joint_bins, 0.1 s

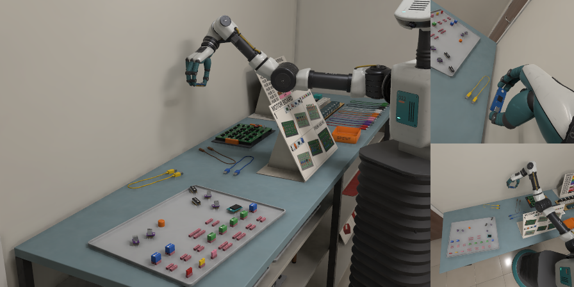R joints 87 50 49 52 -104 -41, 537 -594 325, 16 8 -99, 92 34 17, 49, tips 16 14 125, 24 78 126, 7 78 125, -10 41 61, -21 41 55. Torso joints 280. Base. Camera 1449 1096 722, -48 -82 -31, -86 50 0

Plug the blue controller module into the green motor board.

128 128 128 128 128 128 91 128 128 128 128 128 128 128 128 128 128 128 128 128 128 128 128 113 118 128
